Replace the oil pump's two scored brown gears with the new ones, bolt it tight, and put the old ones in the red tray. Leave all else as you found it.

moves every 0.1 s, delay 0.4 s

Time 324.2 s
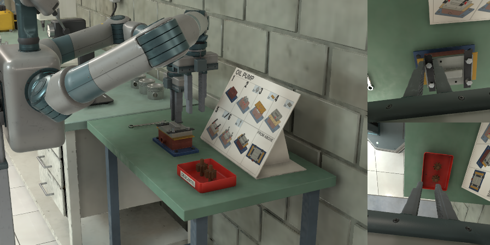C518 R509629672500600500591500542030e489561589 L493667765499600500572500431021e435591826

L499501500500467500500
L499501500500484500479
hold
hold
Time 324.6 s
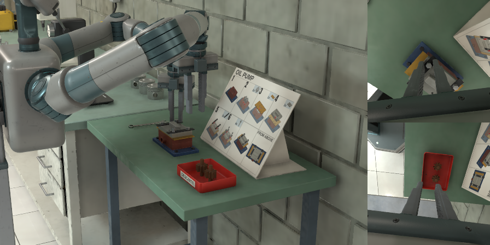C518 R509629672500600500591500542030e489561589 L493667765499600500600501494021e434588825

hold
L499500500500508500500
L499500500500529500500
L499500500500551500500e501506501
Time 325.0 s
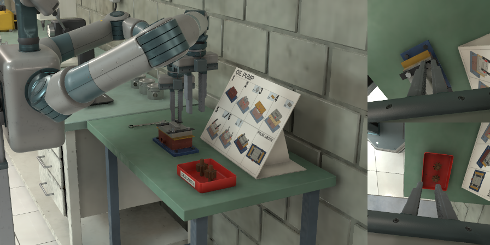C518 R510629672500600500591500542030e489561589 L493667765499600500599501515012e434588825

L498500500500566500500
L498500500500571500500e500507502
L498500500500572500500
L498500500500573500500
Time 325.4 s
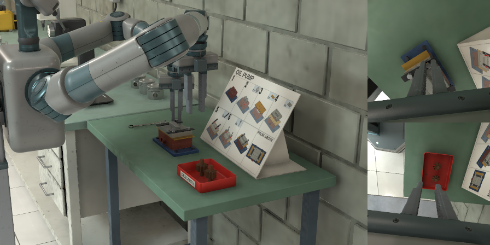C518 R510629672500600500591500542030e489561589 L493667765499600500599501488012e435589825

L498500500500573500500e500508502
L498500500500573500500
L498500501500573500500e500504501
L498500501500573500500
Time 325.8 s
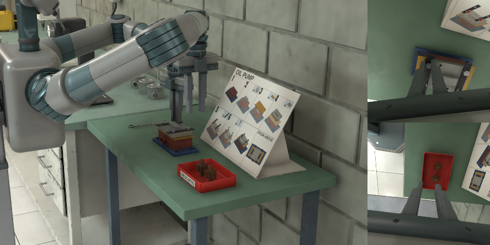C518 R510629672500600500591500542030e489561589 L493667765500600501557501418012e435592826

L498500501500572500500
L498500501500572500500
L498500501500572500500e501505500
L498500501500573500500
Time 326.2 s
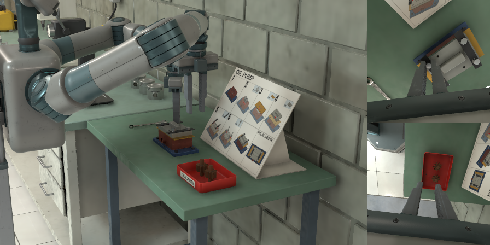C518 R510629672500600500591500542030e489561589 L493667765500600500465501406012e435594826

L498500501500573500500
L499500501500573500500
L499500501500573500500e501506500
L499500501500572500500
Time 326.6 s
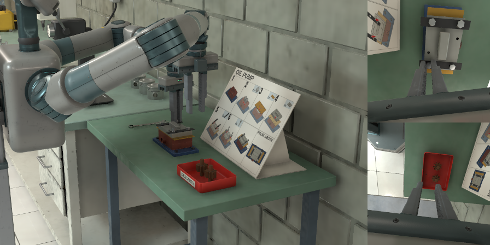C518 R510629672500600500591500542030e489561589 L493667765500600500406500465012e435597827

L499500501500572500500
L499500501500572500500e500503500
L499500501500573499500
L499500501500573499500
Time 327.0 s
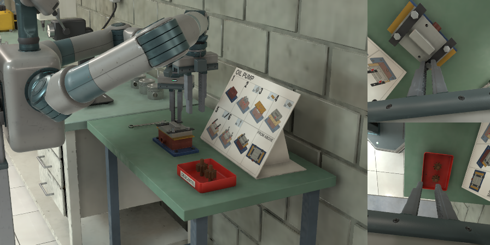C518 R509629672500600500591500542030e489561589 L493667765500600500412500547012e435599827

L499500501500573499500e500505501
L499500501500566500500
L499500501500544500500
L499500500500522500500
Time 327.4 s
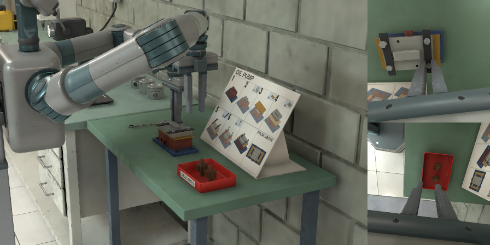C518 R510629672500600500591500542030e489561589 L493667765500600500468500595012e435601827

hold
hold
hold
hold
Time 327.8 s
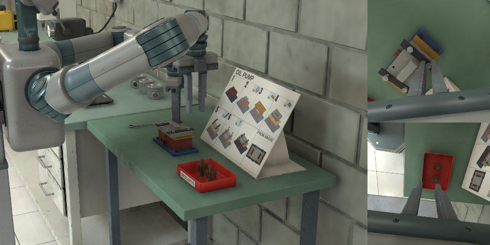C518 R509629672500600500591500542030e489561589 L493667765500600500526500597012e435602827

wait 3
L499500500500500500510
L499500500500500500509
hold
hold
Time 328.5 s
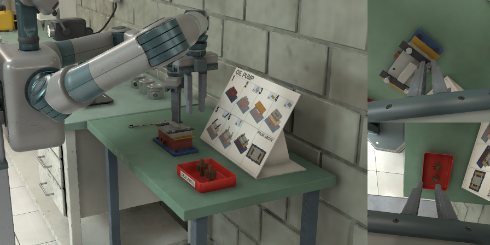C518 R510629672500600500591500542030e489561589 L493667765500600500527500596014e435602827

L499500500500493500500
L499500500500472500500e500495499
L499500500500450500500
L499501500500434500500
L499500500500429499500
